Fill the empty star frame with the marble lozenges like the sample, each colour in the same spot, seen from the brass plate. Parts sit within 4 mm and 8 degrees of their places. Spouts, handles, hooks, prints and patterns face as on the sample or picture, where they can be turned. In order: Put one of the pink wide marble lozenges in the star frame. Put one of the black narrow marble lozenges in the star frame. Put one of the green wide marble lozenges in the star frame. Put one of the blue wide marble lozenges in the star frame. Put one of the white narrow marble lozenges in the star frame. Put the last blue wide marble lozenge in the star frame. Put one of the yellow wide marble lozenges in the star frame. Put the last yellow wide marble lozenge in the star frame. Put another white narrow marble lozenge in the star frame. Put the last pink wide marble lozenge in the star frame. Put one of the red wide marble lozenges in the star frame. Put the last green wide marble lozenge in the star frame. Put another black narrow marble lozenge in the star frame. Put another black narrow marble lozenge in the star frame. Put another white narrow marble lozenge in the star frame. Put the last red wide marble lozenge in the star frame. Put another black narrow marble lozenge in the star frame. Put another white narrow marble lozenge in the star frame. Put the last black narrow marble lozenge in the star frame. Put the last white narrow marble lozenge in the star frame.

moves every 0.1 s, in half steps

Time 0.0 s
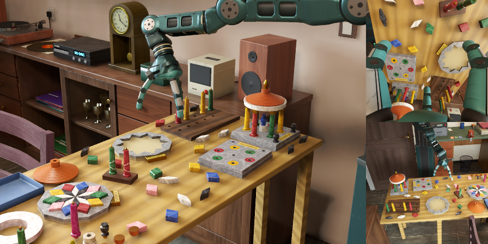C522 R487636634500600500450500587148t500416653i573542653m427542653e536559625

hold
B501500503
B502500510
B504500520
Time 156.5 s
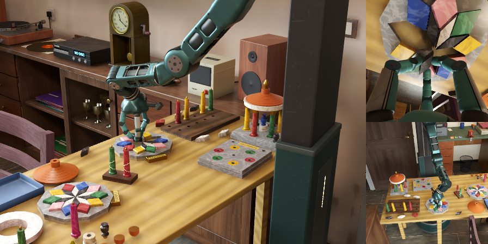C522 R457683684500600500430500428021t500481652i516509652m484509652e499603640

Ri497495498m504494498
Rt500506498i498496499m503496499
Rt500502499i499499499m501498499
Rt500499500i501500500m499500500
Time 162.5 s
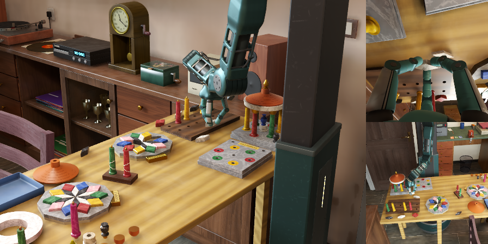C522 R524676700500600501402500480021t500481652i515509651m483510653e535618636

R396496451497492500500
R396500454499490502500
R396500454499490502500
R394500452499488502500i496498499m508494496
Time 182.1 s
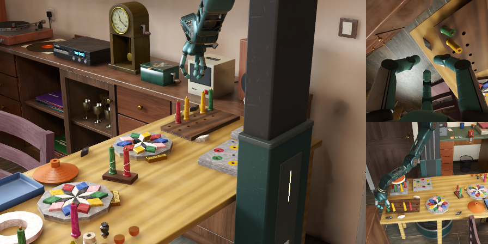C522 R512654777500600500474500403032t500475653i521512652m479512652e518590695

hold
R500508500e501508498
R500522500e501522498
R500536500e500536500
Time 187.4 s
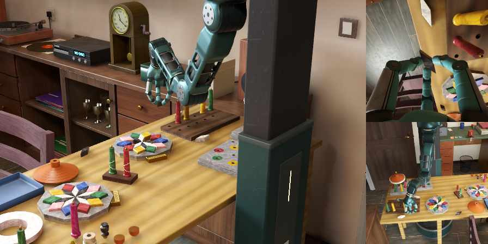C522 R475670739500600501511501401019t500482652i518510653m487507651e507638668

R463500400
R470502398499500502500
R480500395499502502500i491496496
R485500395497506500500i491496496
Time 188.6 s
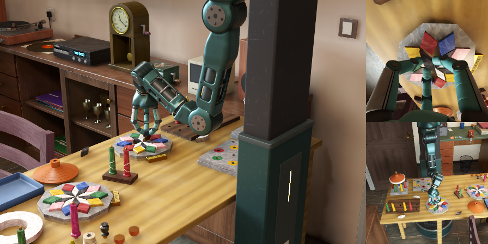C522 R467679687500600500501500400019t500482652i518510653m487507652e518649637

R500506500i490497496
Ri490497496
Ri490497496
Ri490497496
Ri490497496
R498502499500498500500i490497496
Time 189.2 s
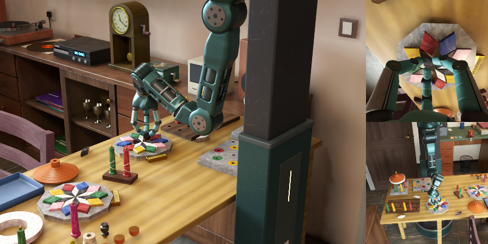C522 R467680687500600500501500400019t500482652i518510653m487507652e518649637

R497504497500496500500i490497496
R498508496500496500500i490497496
R500510497i490497496
R498512499i490497496
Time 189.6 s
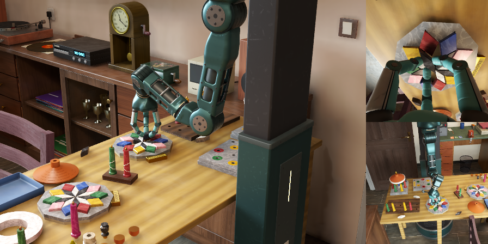C522 R466681686500600500503500400019t500482652i518510653m487507652e519649636

R500510500i490497496
R500506500i490497496
Ri490497496
Ri490497496m504498499
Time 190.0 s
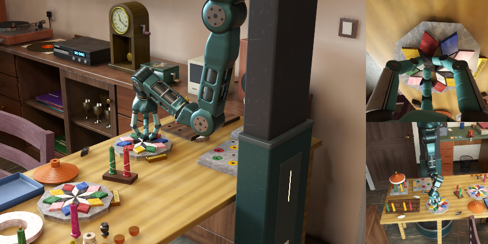C522 R466683686500600500503500400019t500482652i518510653m487507652e519649636

Ri490497496
Ri491497496
Rt500502499i495499498m501499499
Rt500499500i500500501m500500499
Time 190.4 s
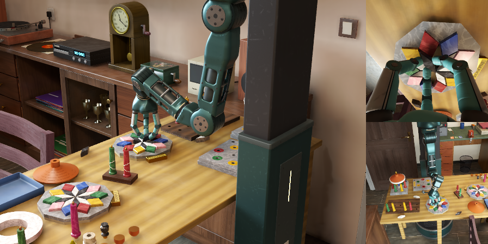C522 R466683686500600500503500400019t500482652i518511653m487507652e519649636

Ri501500500m499501500
Rt500498500i501501500m498501500
Rt500497500i501501499m497502500
Rt500497500i502501499
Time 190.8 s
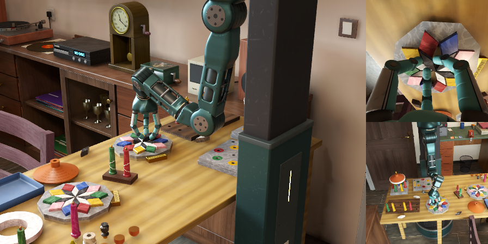C522 R466683686500600500503500400023t500481652i520512653m485508652e519649636

Rt500497500
Rt500497500i499500500
hold
Rt500500501
Rt500501500
hold
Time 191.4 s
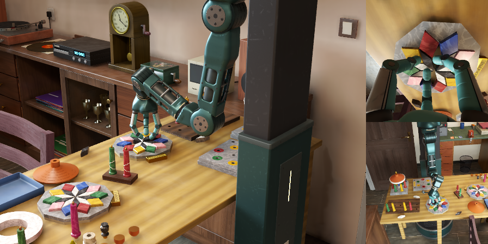C522 R466683686500600500503500400026t500478652i520511653m484509652e519649636

hold
R502492501m498501500
R502478504m497502500
R506470518
R515476538t500499501m498501501
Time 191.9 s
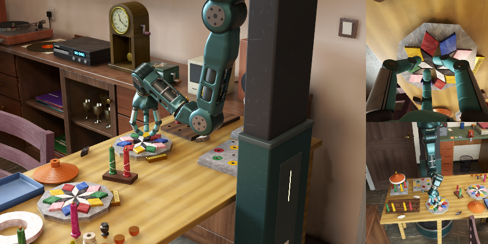C522 R467679688500600500503500400027t500478652i520511653m481511652e518649637

R517488545
R515500538
R508504522
R504502508
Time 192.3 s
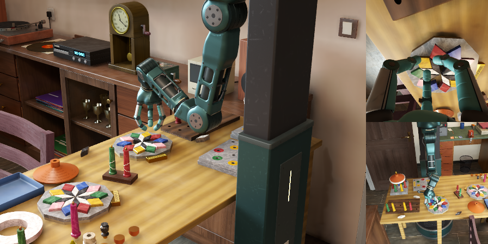C522 R470678695500600500503500400029t500477653i520511653m480511653e517649640

hold
R501500498
hold
Rt500496501i503502501m496502501
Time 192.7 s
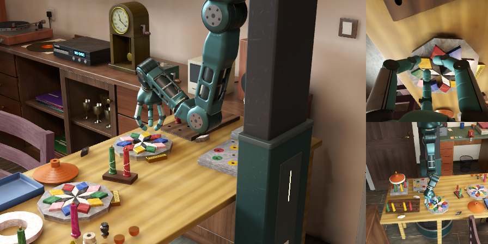C522 R470678695500600500503500400029t500477653i520511653m480511653e517649640

Rt500480505i517510505m483510505
Rt500458504i536521504m464521504
Rt500449499i546526499m455526499
Rt500459495i538522495m462522495
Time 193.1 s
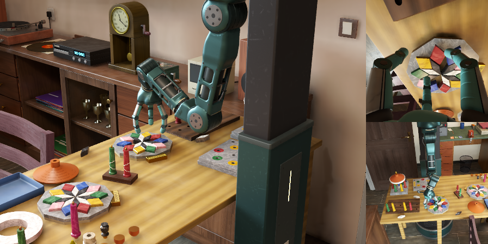C522 R470678695500600500503500400102t500439658i551529658m450529658e517649640

Rt500477495
hold
hold
hold
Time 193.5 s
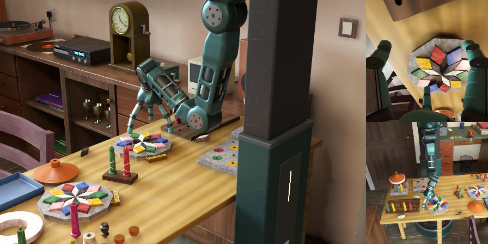C522 R470678695500600500503500400148t500416653i573542653m427542653e517649640

hold
R499486502t500505500i498499500m502499500
R499470504t500511500i493496500m507496500
R496456512t500512500i490494500m510494500
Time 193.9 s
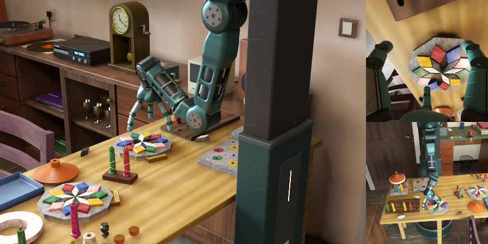C522 R470675696500600500503500400144t500421653i570540653m430540653e516648641

R492446522t500509500i491495500m510494500
R484442539500502500500t500506500i491495500m510494500
R479448555t500505500i491495500m510494500
R477458566t500505500i491495500m510494500
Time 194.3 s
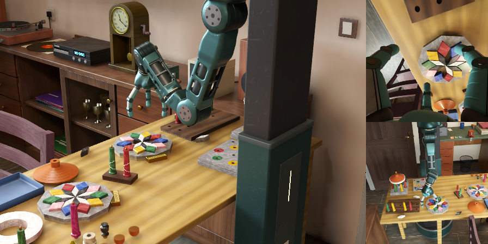C522 R467664703500600500502500400118t500432653i558534653m443533653e507645650

R477468572t500506500i491495500m510494500
R481478577500502500500t500507500i491495500m510494500
R485486581t500508500i491495500m510494500
R494492580t500508499i490494499m510494499
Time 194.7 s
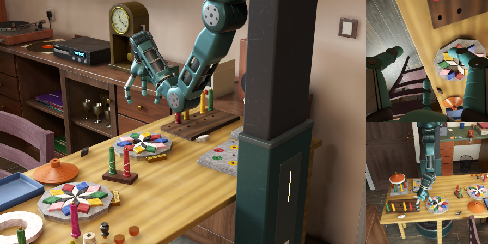C522 R463659720500600499501499400095t500440653i548527653m455526653e500638662

R503496582t500508499i490494498m510494494
R518498579t500508500i490494494m510494490
R532498575502502501500t500508500i490494489m511494485
R545500568t500511496i489494486m510494489
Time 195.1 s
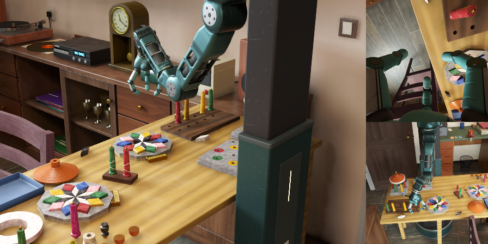C522 R466658737500600499501499400067t500450653i534520647m469518643e500633672

R554502560t500512492i490494489m503498493
R563504552t500511489i497498494m503498498
R567506547501502498500t500512488i497498499
R570512541t500509495i498499499
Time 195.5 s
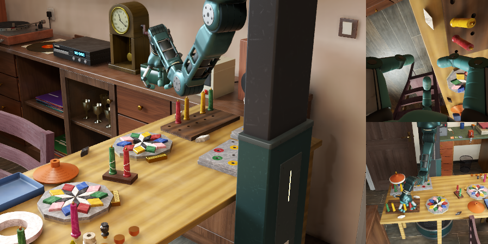C522 R479659748500600500500500400047t500465641i526515636m474515636e505631678

R569520536t500501503i494497498m504497498
R566534530t500497502i499499500m501500500
R557546526t500501496
R537562518t500504494
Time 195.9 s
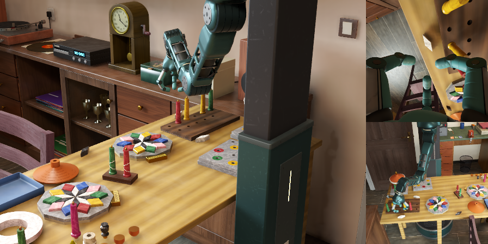C522 R493666755500600500499500400042t500467640i523513636m476514636e512632680

R516576508502502501500t500504496
R504576501t500500499i498499499m502499499
R500564500t500502500i501500500m500500501
R498548499
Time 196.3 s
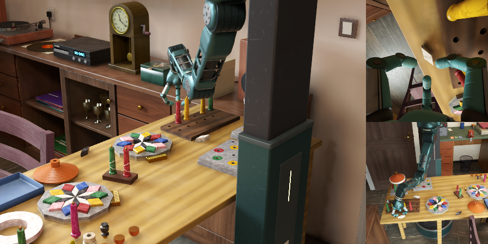C522 R495681757500600500499500400039t500470637i523513636m477514636e515634677

R498532499m499501501
R500518500
R500506500
hold
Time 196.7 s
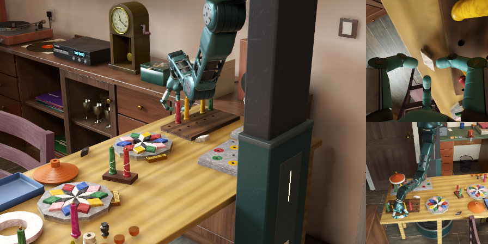C522 R495686757500600500499500400040t500472637i524514636m476514637e515635676

hold
R502506501500498500500m501499499
R502516501t500503499i497498499m504498498
R502520501t500502500i498499500m502499500
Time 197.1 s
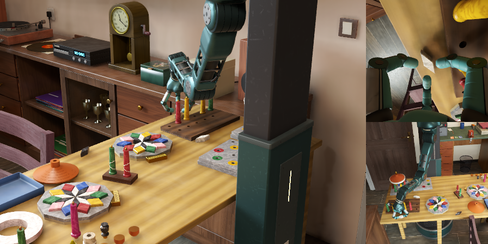C522 R495688757500600500499500400037t500473636i523513636m477513636e515635676

R500520500t500501500m501499500
R500516500t500503499i497498499m503498499
R500512500t500499500i499500500m501500500
Rt500502499i497498499m503498499
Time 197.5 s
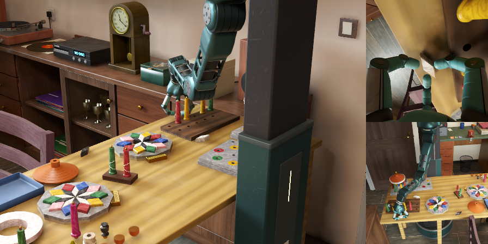C522 R495691757500600500499500400033t500475636i521512636m479512636e515635676

Rt500500501i500500501m499500501
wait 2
Rt500503500i498499500m502499500
Rt500505500i496498500m504498500
Rt500505500
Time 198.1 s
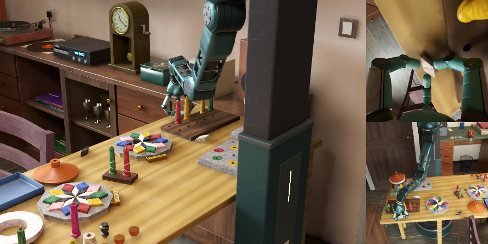C522 R495691757500600500499500400028t500478637i519511636m480511636e515635676

Rt500504500i496498500m504498500
Rt500504500i496498500m504498500
Rt500499500i499500500m501500500
Rt500500498i497498498m503498498
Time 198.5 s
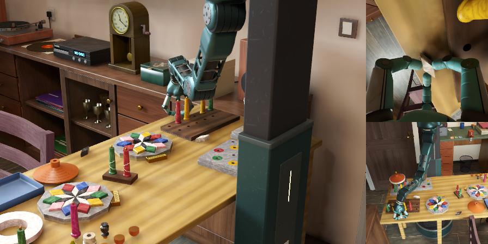C522 R495691757500600500499500400023t500481637i517510637m483510637e515635676

R500502500t500502497i495497496m504498496
Rt500502498i496498497m503498497
hold
hold
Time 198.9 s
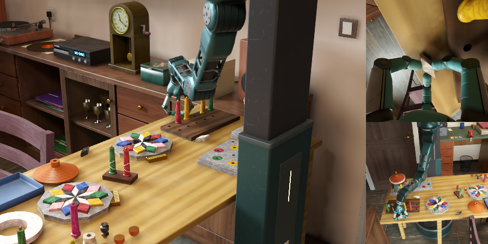C522 R495691757500600500499500400023t500481636i517510636m483510636e515635676

R500496500
R500486500e499484502
R500470500e499466502
R500456500e499454502
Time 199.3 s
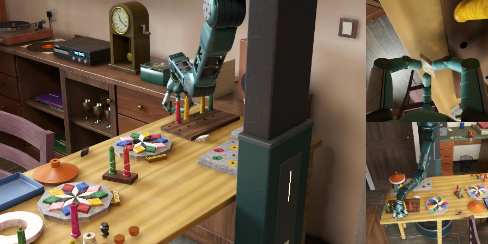C522 R495686757500600500499500400023t500481636i517510636m483510636e515632676

R500448500e499454502
R500446500e499456502
R500450500e499456502
R500454500e499456502
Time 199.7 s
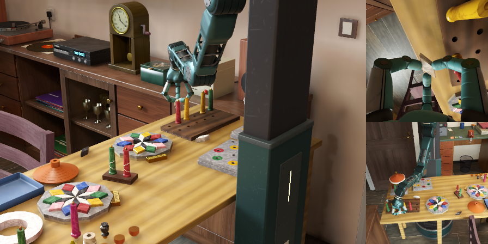C522 R495675757500600500499500400023t500481636i517510636m483510636e515622676

R500458500e499456502
R500458500e499456502
R500458497e500456500
R498458499e500456500
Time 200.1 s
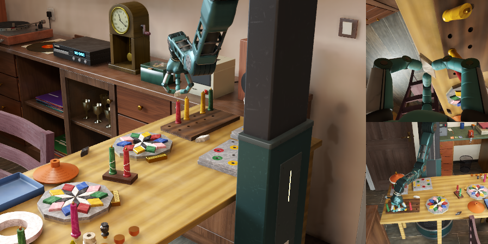C522 R495666757500600500499500400023t500481636i517510636m483510636e515613676

R500466500e499456502
R500480500e499468502
Rm503498498
hold
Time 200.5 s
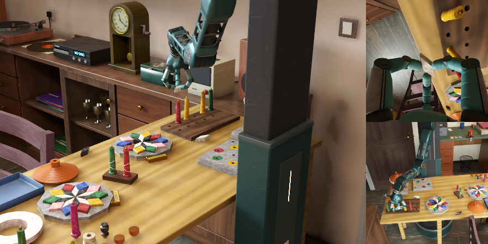C522 R495663757500600500499500400023t500481636i517510636m483510636e515606676

hold
Rm503498498
Rm503498498
R496500492m503498498
R486502479498502499500m503498498
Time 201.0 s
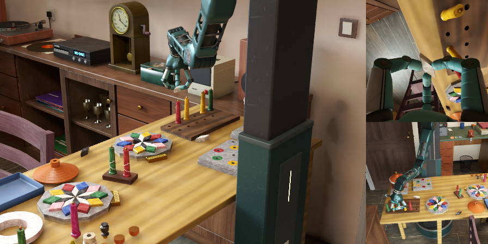C522 R494663756500600500499500400023t500481636i517510636m483510636e515607676

R473504460498504499500m503498498
R458504440500508500500t500501500m503498498
R450506423500510500500m503497498
R447506413500512500500
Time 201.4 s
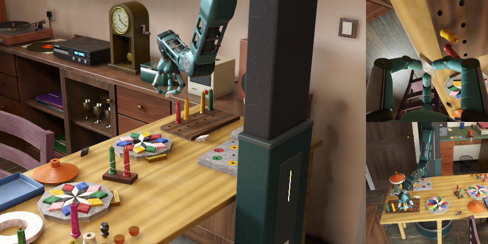C522 R485664742500600500493500400022t500481636i517510636m483510636e513611667

R448506406500514500500
R452506401500516500500t500502499m504497497
R457506398498518499500
R464506393498520499500
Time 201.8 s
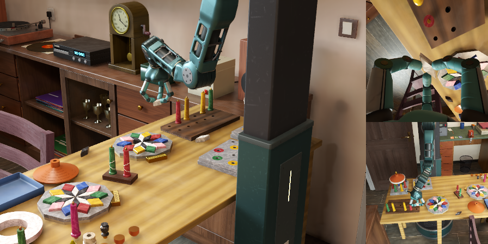C522 R476665721500600500481501402022t500481636i517510636m483510636e512616653

R472506392499520502500
R479506390499520502500
R486512391497522500500
R491526392498524499500
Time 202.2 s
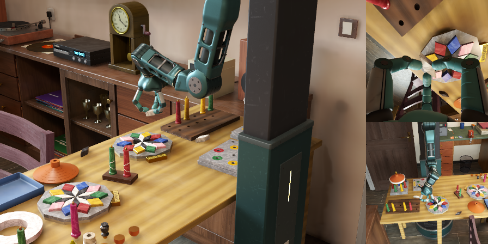C522 R472668697500600501465501406022t500481636i517510636m483510636e516620641

R495542405498524499500
R497558428497524500500
R498562455497520500500
R499552479497514500500
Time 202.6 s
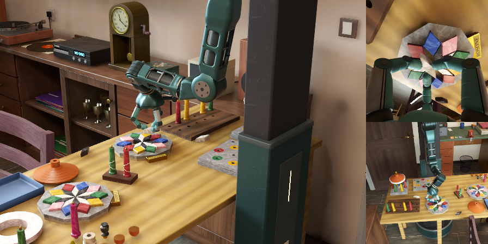C522 R471679683500600500451500413022t500481636i517510636m483510636e520621635

R499534494499510502500
R500518500
R500508500
hold
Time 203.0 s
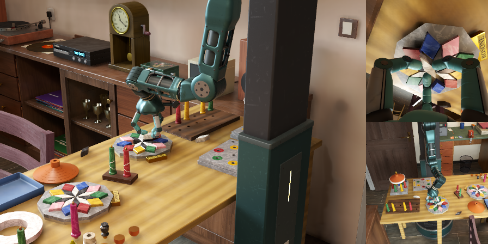C522 R471683683500600500448500414022t500481636i517510636m483510636e519621635

hold
R498504499
R498510499500498500500
R500514500
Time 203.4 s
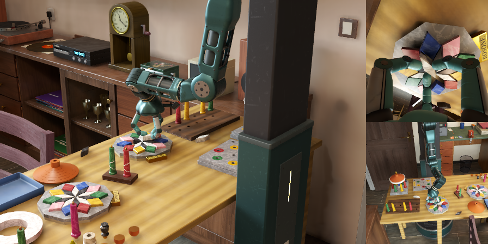C522 R471684683500600500449500414022t500481636i517510636m483510636e519621635

R500516500
R500514500
R500510500
R500506500
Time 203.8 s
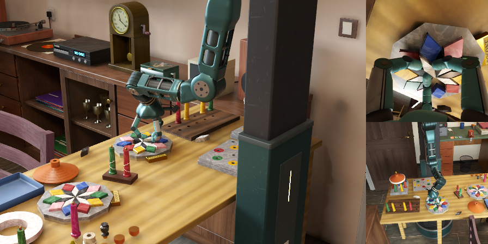C522 R471687683500600500449500414022t500481636i517510636m483510636e519621636

hold
hold
Rt500501499i497498499m503498498
Ri499499500m501499500
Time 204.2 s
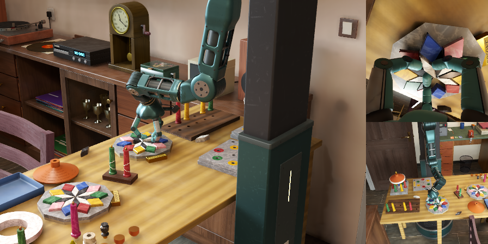C522 R471687683500600500449500414022t500481636i517510636m483510636e519621636

Rt500499500i501500500m499500500
Rt500498500i501501500m499501500
Rt500497500i502501500m498501500
Rt500497500i503502500m497502500
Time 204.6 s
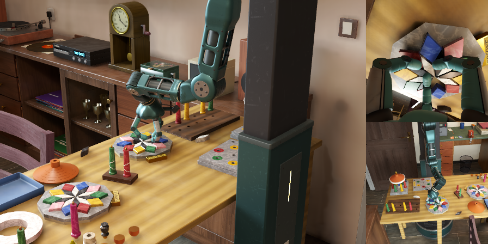C522 R471687683500600500449500414025t500479636i518511636m482510636e519621636

Rt500497500i504502500m497502500
hold
hold
hold
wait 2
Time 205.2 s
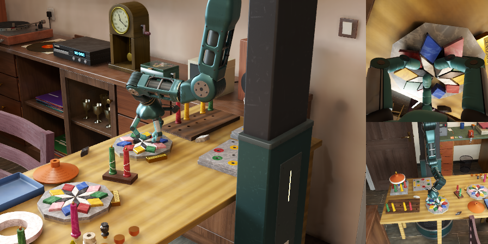C522 R471687683500600500449500414031t500477636i521512636m480512636e519621636

R496486499501496498500t500495501i504502501m496502501
R488472496501492498500i505503501
R465468489500484500500i503502501
R439476483500474500500m498501500
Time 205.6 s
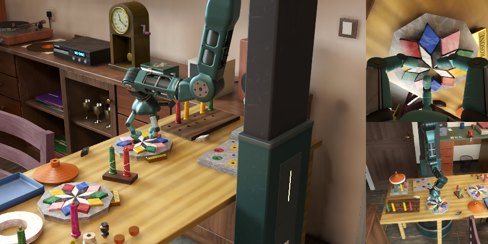C522 R466682681500600500457500410040t500472637i525515637m476514637e518621636

R420486478500468500500i499500500
R411494473498464499500
R406498472497464500500
R406498472499464502500
